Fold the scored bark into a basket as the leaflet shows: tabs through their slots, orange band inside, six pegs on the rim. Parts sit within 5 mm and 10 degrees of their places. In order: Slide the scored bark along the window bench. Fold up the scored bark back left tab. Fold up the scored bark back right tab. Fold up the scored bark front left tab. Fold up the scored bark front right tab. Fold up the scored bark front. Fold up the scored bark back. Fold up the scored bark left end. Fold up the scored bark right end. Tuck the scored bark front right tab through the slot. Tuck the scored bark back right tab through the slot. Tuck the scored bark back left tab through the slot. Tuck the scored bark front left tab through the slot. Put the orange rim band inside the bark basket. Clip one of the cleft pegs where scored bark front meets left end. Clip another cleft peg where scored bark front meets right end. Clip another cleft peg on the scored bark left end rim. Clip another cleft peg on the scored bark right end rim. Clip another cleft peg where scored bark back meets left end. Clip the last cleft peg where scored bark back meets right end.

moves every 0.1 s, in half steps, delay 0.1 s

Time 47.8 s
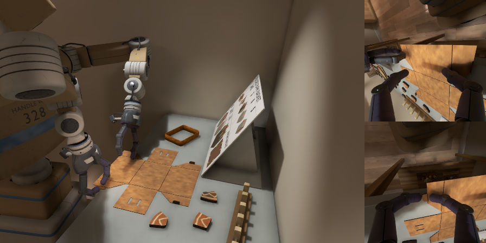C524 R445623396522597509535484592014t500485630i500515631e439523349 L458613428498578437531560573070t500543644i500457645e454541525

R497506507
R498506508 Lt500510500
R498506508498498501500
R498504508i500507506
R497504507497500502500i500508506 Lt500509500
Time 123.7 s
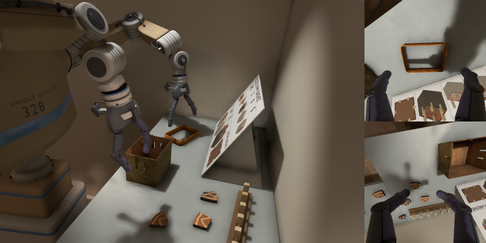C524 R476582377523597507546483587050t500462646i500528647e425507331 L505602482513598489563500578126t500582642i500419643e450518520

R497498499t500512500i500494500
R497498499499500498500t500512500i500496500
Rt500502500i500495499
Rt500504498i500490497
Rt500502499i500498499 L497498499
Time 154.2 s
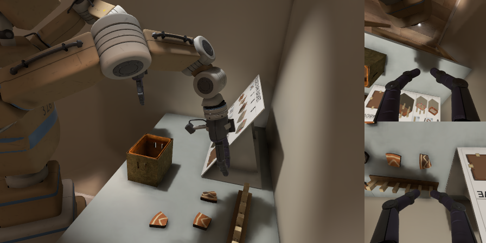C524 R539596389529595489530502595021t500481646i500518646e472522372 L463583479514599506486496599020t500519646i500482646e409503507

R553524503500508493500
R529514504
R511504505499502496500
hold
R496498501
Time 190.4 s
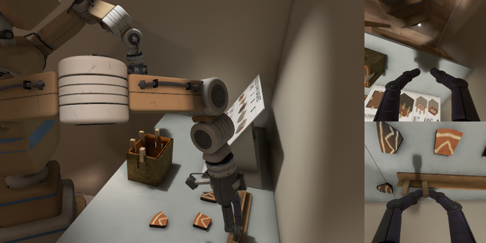C524 R535608352532594488534500594007t500488646i500512646e468527333 L463583479514599506486496599020t500519646i500482646e409503507

R497480499
R498470501
R495460506
R487454513
R474452537
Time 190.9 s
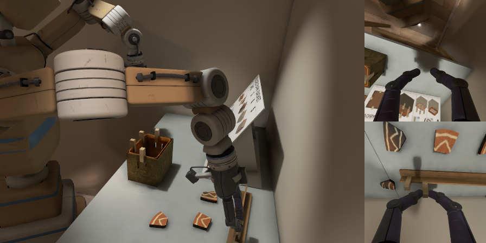C524 R535602352532594488534500594007t500488646i500512646e467524333 L463583479514599506486496599020t500519646i500482646e409503507

R461448560500498500500
R447446582e498460536
R437446602500498500500e493442553
R432450610e488434567
R429454612499498503500e486442575
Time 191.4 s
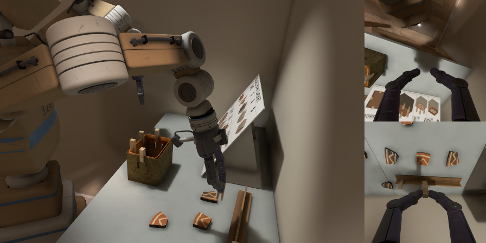C524 R524590370533594489533500595007t500488646i500512646e465514340 L463583479514599506486496599020t500519646i500482646e409503507

R429466609499496503500e484450579
R427478613e485460583
R428492615501498502500e488472588
R428502618e484478596
R431506608501498502500e483488592
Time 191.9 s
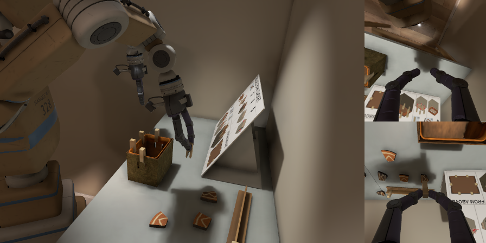C524 R506582400533594489530500595007t500488646i500512646e461501362 L463583479514599506486496599020t500519646i500482646e409503507

R438506596501496502500e483500582
R455504569e489506558
R472502544e493506539
R485498520
R493498505
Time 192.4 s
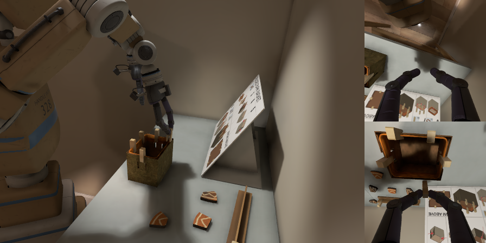C524 R492584423533594490529501596007t500488646i500512646e456499381 L463583480514599506486496599020t500519646i500482646e409503507

hold
hold
hold
hold
R498498497
R499498496
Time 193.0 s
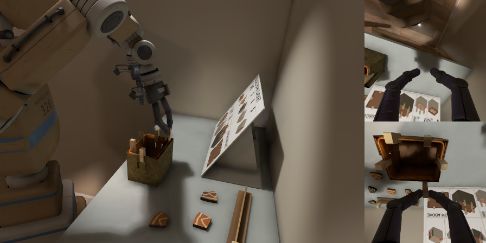C524 R492584423533594490529500596007t500488646i500512646e456499381 L463583480514599506486496599020t500519646i500482646e409503507

hold
hold
hold
R494498502498500494500
R489498502497500485500
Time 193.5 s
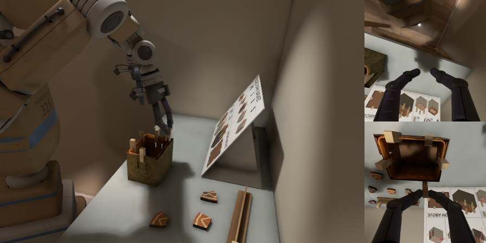C524 R492584423533594490529500596007t500488646i500512646e456499381 L463583480514599506486496599020t500519646i500482646e409503507

R486500505494500473500e471486539
R480504506488500462500e455484562
R477506506488500457500e448494577
R479510505490500464500e446502576
R487510502492500474500e459508560
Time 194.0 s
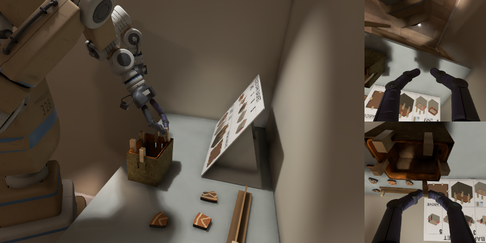C524 R488585424560578483528500596007t500488646i500512646e447497393 L463583480514599506486496599020t500519646i500482646e409503507

R493510500497500485500e482512537
R496508498
R501504497
hold
R503498498
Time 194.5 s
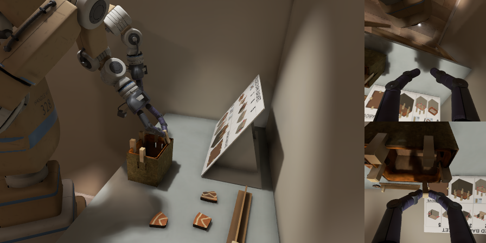C524 R488588424567572481528499596007t500488646i500512646e442498402 L463583480514599506486496599020t500519646i500482646e409503507

R505496497502500506500
R507496495505500514500
R511494495508500526500
R515494494509500535500
R517494493512500538500
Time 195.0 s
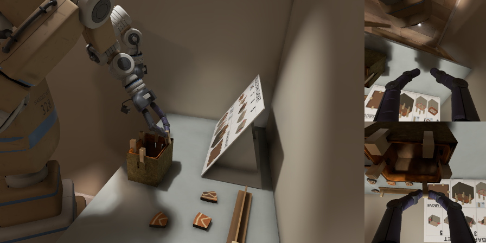C524 R491588424553584484529500596007t500488646i500512646e449497392 L463583480514599506486496599020t500519646i500482646e409503507

R517496493510500536500
R510498493508500526500
R503500498506500515500
R497500499503500508500
R496500501
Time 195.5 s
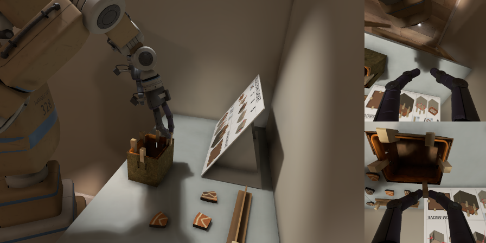C524 R493588423533594491529499596007t500488646i500512646e455498382 L463583480514599506486496599020t500519646i500482646e409503507

hold
hold
hold
hold
R499504498
R499508498
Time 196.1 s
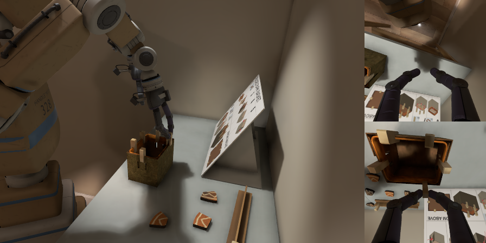C524 R493588423533594491529499596007t500488646i500512646e455498382 L463583480514599506486496599020t500519646i500482646e409503507

R497512499
R497514499
R497510499
Rt500508497i500489496
R497496499t500503499i500496499
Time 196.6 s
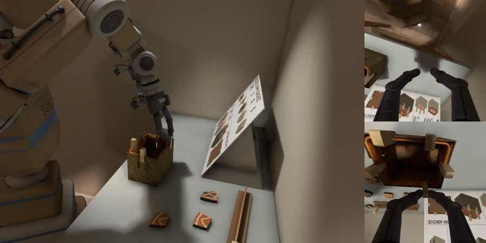C524 R493592423533594490529500596007t500488646i500512646e456500383 L463583480514599506486496599020t500519646i500482646e409503507

R497490499t500499500i500501500
R497482499t500497500i500503500
R499474498t500495500i500505500
R504468488
R511468473t500497500
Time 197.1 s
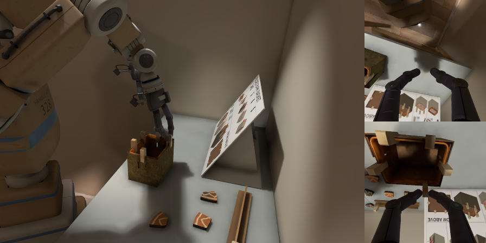C524 R493589423533594491529499596014t500485646i500515646e455499382 L463583480514599506486496599020t500519646i500482646e409503507

R523476445t500498500
R537482416500502500500i500501500
R548488394e524512411
R555492382
R556498377497504499500
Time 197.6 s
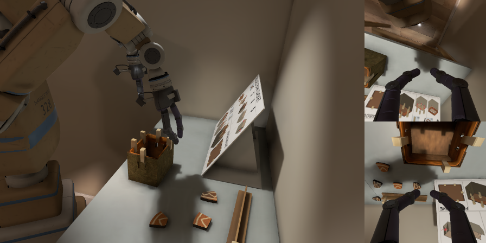C524 R503583402533594491530499595020t500481646i500518646e458498359 L463583480514599506486496599020t500519646i500482646e409503507

R554504381
R555516382499502498500e514542418
R555528382499502498500e514552422
R554538385e514558432
R551544387499504498500e513564438
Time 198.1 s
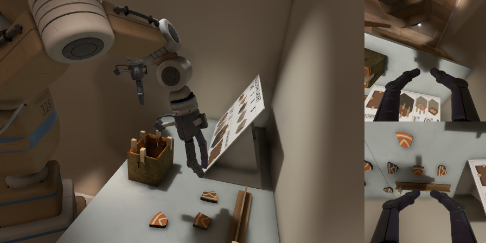C524 R517587372532594490532499595020t500481646i500518646e460506340 L463583479514599506486496599020t500519646i500482646e409503507

R548544394e513566448
R545540406e510558462
R533530429e510542479
R522518451498502497500e506530488
R512506475e508520497
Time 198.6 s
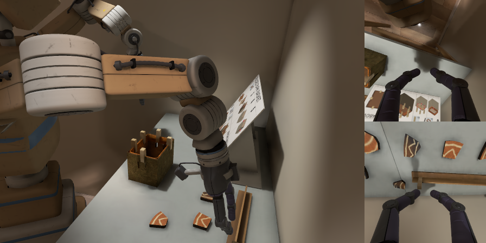C524 R530599345532594489533499594020t500481646i500518646e462521326 L464583479514599506486496599020t500519646i500482646e409503507

R503500491e507510503
Re505506504
R497496502500500500500
hold
hold
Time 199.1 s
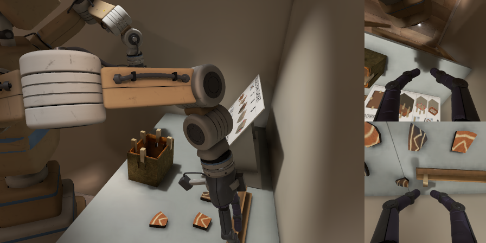C524 R531600341532594489534500594020t500481646i500518646e462524325 L463583479514599506486496599020t500519646i500482646e409503507

hold
hold
R496496505
hold
hold
hold
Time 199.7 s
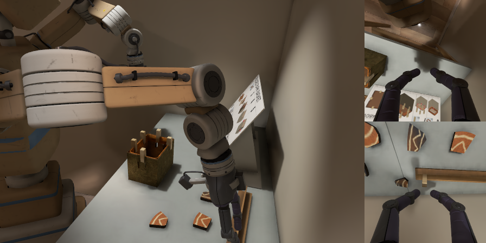C524 R531600342532594489534500594020t500481646i500518646e462524325 L463583479514599506486496599020t500519646i500482646e409503507

R497502499
R497512499
R498524501
R497528502
R496524501e507520500
R497514502t500505500i500495500e507520500
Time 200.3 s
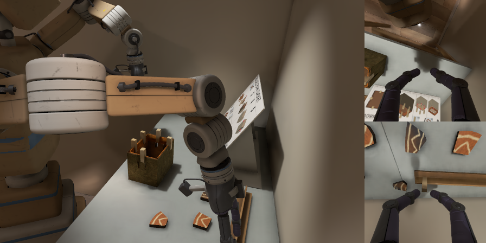C524 R532606342532594488534500594020t500481646i500518646e463528324 L463583479514599506486496599020t500519646i500482646e409503507

R497506499
Rt500505500i500495500
Rt500505500i500495500
R497496502t500505500i500495500
Rt500502499i500497499
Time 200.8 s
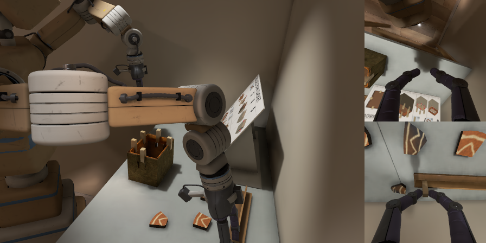C524 R532608342532594489534500594010t500487646i500513647e464529324 L463583479514599506486496599020t500519646i500482646e409503507

Rt500505497i500491496
Rt500509495i500485493
Rt500511495i500484493
R497494499
R497488499
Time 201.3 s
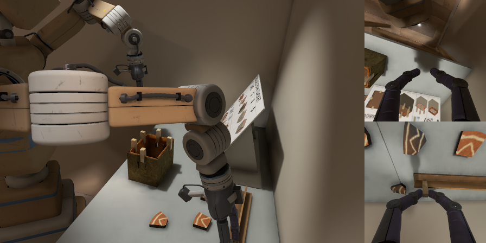C524 R532608342532594489534500594007t500488646i500512646e464529324 L463583479514599506486496599020t500519646i500482646e409503507

R497480502
R495470503
R495460506
R491454516
R481452540
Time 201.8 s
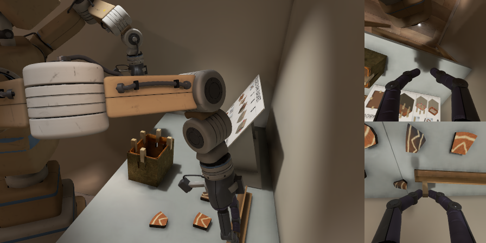C524 R531601343532594489534500594007t500488646i500512646e463527324 L463583479514599506486496599020t500519646i500482646e409503507

R469450565499498503500
R460448590501496504500e506452547
R452446611503496505500e503434564
R444448616503498505500e500436570
R440456614501498504500e497444573
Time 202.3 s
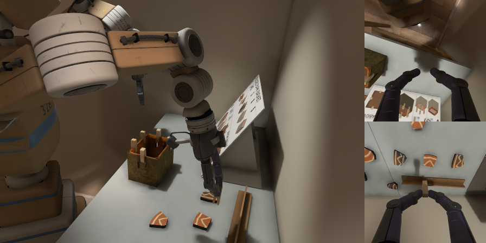C524 R520587368530595490532499595007t500488646i500512646e463512337 L463583480514599506486496599020t500519646i500482646e409503507

R432468612501496502500e491448572
R419480609e489456568
R409492604500498500500e489464568
R407500601499498498500e484464576
R416504587501498497500e485474573
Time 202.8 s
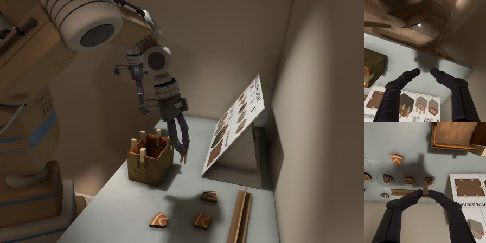C524 R499583396532594490530500596007t500488646i500512646e459500356 L463583479514599506486496599020t500519646i500482646e409503507

R427504574e489484566
R449502550500500500500e496494547
R469500529
R485500513
hold
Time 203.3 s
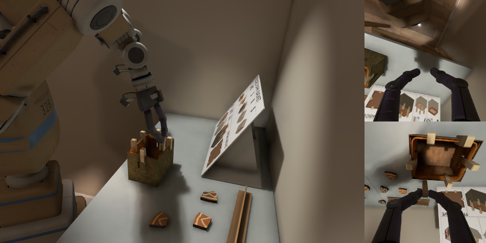C524 R488584408533594489529500596007t500488646i500512646e457497366 L463583480514599506486496599020t500519646i500482646e409503507

hold
hold
hold
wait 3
R500500500
R500504500502502499500
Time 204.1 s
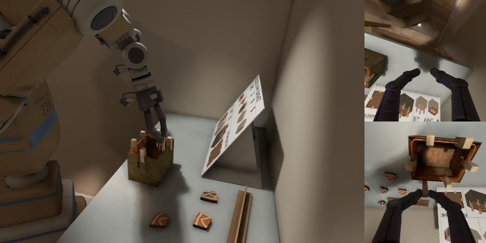C524 R488584408533594490529500596007t500488646i500512646e457497367 L463583480514599506486496599020t500519646i500482646e409503507

R500508500502504499500
R498512501
R498512501
R498510501
hold
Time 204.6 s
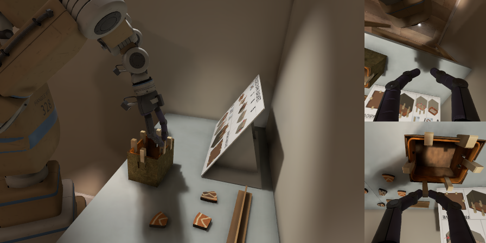C524 R489587408533594490531499595007t500488646i500512646e459499367 L463583480514599506486496599020t500519646i500482646e409503507

hold
hold
R497498499500502500500
hold
hold
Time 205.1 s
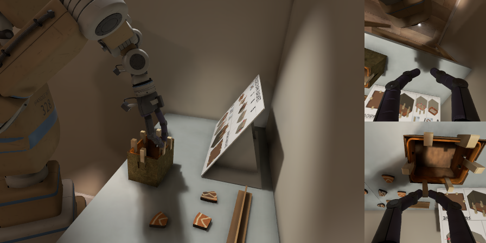C524 R489588408533594490532499595007t500488646i500512646e459499367 L463583480514599506486496599020t500519646i500482646e409503507

hold
R497502499
R497506499
R498512501
R498514501
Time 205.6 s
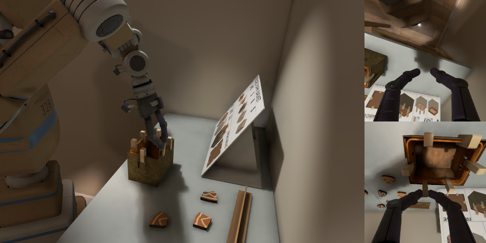C524 R489590408532594490532499595007t500488646i500512646e460500368 L463583480514599506486496599020t500519646i500482646e409503507

R497512499
R497506499t500508497i500488495
R497498499t500503499i500496498
R498492501t500499500i500501500
R498484501t500497500i500503500
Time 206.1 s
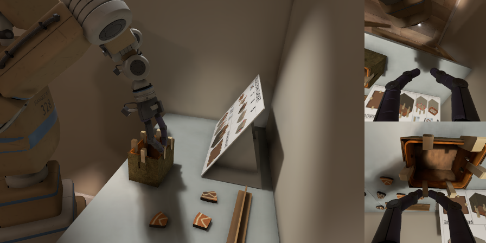C524 R489591408533594490532499595009t500487646i500513646e461501368 L463583480514599506486496599020t500519646i500482646e409503507

R496474501t500495500i500505500
R491464504t500494500i500505500
R484458509501500502500t500494500i500506500
R466452521502500506500t500485500i500516500e468468510
R449444535502500511500t500476500i500525500e455458519
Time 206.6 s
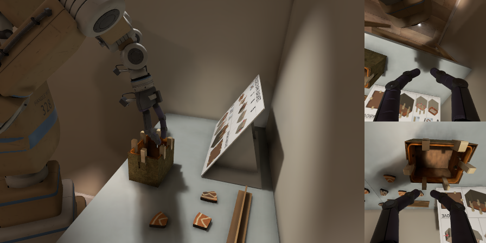C524 R486583410531594490532499595023t500479646i500519646e458498367 L463583480514599506486496599020t500519646i500482646e409503507

R434440545503498515500e457464522
R426438548504500517500
R435446543505500514500
R448460533503500512500
R466474521501500509500
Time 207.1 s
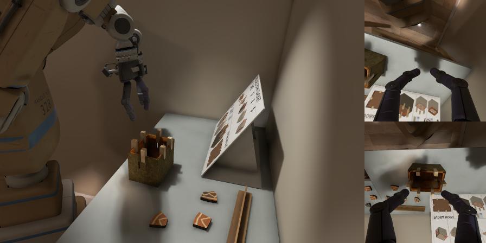C524 R468568422519598494531500595069t500457646i500543646e446488373 L463583480514599506486496599020t500519646i500482646e409503507

R482486512
R492492506501500502500
hold
hold
hold
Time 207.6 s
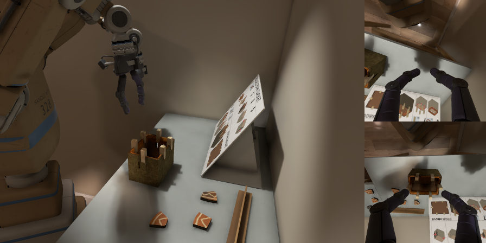C524 R466566424517598494531500595069t500457646i500543646e445487374 L463583480514599506486496599020t500519646i500482646e409503507

hold
hold
R496500498
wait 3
R501502502502488499500t500512500i500488500
R508508504501474497500
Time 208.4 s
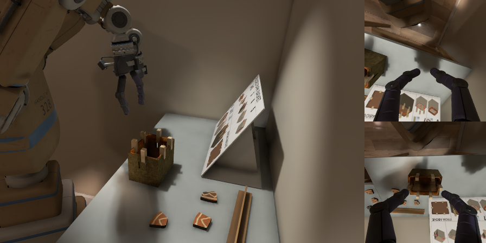C524 R466566424517598494531500595069t500457646i500543646e445487373 L463583480514599506486496599020t500519646i500482646e409503507

R516518509502454496500t500512500i500488500
R523526513504434492500t500512500i500488500e520510479
R530532516506420491500t500511500i500488500e523514474
R531536517506414491500t500503499i500495499e530522470
R533538516505410489500t500503500i500496500
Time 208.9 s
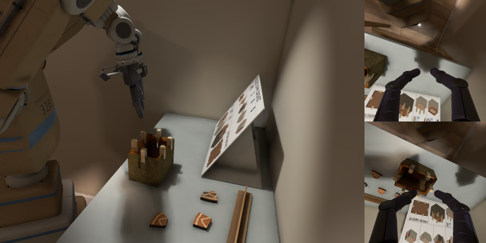C524 R472574428521597509474497596029t500477646i500523647e451491367 L463583480514599506486496599020t500519646i500482646e409503507

R534536518506410488500t500504499i500496499
R534534518506412488500t500508498i500490497
R530532516505420489500t500501500i500498500e532534480
R525526515504434492500t500503499i500494498e524526489
R517518510504450495500t500497502i500503502
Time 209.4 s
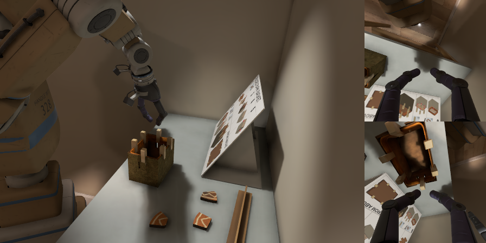C524 R482584433514595529412498548019t500482645i500517645e459500361 L463583479514599506486496599020t500519646i500482646e409503507

R508508504502472496500
R504500502501488497500t500497501i500504502
R498498501
hold
hold
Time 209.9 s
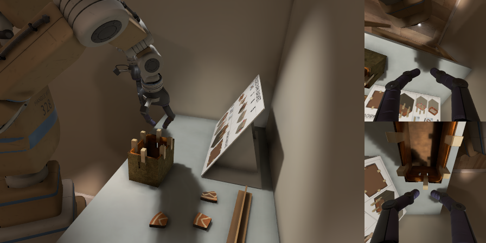C524 R484586434510594532405500531024t500479646i500519647e461501360 L463583480514599506486496599020t500519646i500482646e409503507

R498500501
R498508501
R496516501
R496518501
R497518499
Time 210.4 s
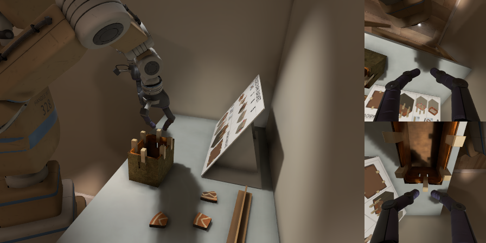C524 R484589434510594532405500531024t500479646i500520647e462503361 L463583480514599506486496599020t500519646i500482646e409503507

R497512499
R498504501t500505500i500495500
hold
Rt500505500i500495500
Rt500505500i500495500
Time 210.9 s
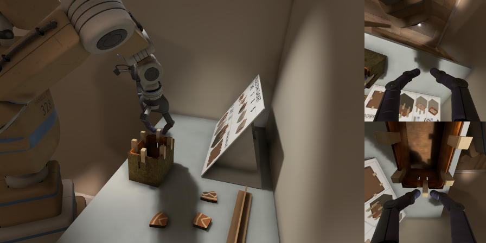C524 R484592434510594532405500531016t500484646i500516647e463504361 L463583480514599506486496599020t500519646i500482646e409503507

Rt500505500i500495500
Rt500505500i500494500
Rt500502499i500496498
Rt500505497i500490495
Rt500510495i500485492
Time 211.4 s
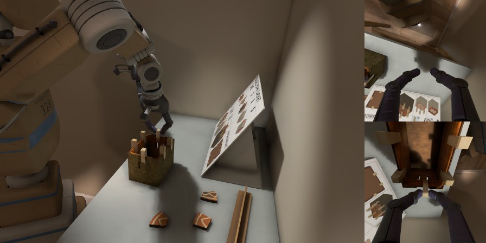C524 R484592434510594532405500531009t500487646i500512647e463504361 L463583480514599506486496599020t500519646i500482646e409503507

Rt500511495i500484493
hold
Ri500485494
hold
R497496499
